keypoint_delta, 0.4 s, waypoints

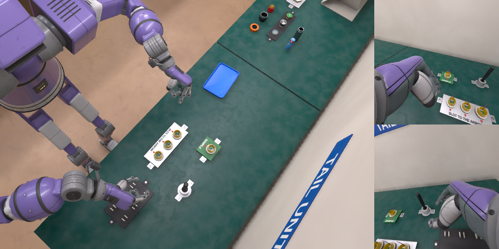R -111 961 156, 54 70 47, 66 -1 -75, 25, tips 15 19 124, 15 74 126, 7 43 74, -10 41 66. L 16 954 481, -7 79 -61, -99 0 11, 0, tips 21 -44 81, 18 -47 124, 6 -43 75, -10 -40 66. Base. Camera 1128, 4 93 37, 100 -5 0

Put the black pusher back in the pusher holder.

done
